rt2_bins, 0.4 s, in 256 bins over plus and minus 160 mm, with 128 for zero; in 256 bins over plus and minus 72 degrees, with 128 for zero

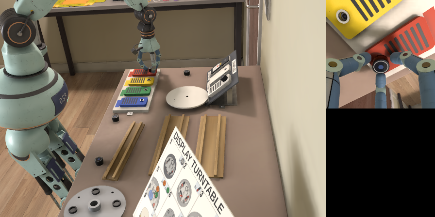R 411 271 43, -1 0 -100, -42 91 0, 35, tips 0 -26 147, 22 13 147, -22 13 147. Base. Camera 728 -1278 803, -15 84 -53, 99 12 -10

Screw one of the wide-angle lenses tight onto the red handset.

0 128 128 128 128 127 207 193 128 128 128 128 128 128 128 128 128 128 128 128
